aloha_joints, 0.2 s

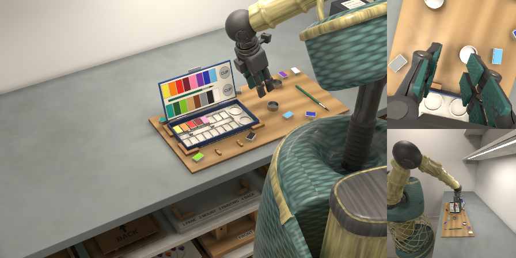R joints 135 16 49 112 -65 -73 -33, 651 -40 848, 10 -33 -94, -96 -28 -1, 38. Torso joints 416. Camera -638 466 1827, 75 -18 -64, -24 -97 -1
[2.362, 0.278, 0.856, 1.952, -1.134, -1.275, -0.569, 0.34, 0.416]

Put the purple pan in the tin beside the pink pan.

[2.359, 0.338, 0.814, 1.934, -1.170, -1.282, -0.637, 0.34, 0.416]
